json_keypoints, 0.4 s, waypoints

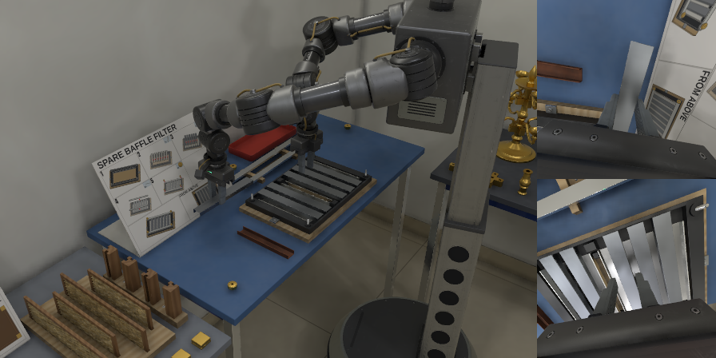R 403 4 940, 0 0 -100, -38 -92 0, 32. L 609 251 926, 1 0 -100, 94 -34 1, 29. Base. Camera -80 1573 1949, 31 -78 -54, -93 -36 -1
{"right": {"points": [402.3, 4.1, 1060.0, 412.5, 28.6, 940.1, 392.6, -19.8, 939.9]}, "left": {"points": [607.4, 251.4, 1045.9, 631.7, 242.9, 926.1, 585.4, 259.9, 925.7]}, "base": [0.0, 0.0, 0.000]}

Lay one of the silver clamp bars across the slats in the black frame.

{"right": {"points": [463.6, -66.4, 1072.0, 485.3, -51.1, 952.0, 442.9, -81.7, 951.9]}, "left": {"points": [535.9, 179.6, 1071.6, 540.8, 170.7, 951.6, 528.2, 186.6, 951.6]}, "base": [-0.1, 0.0, 0.000]}
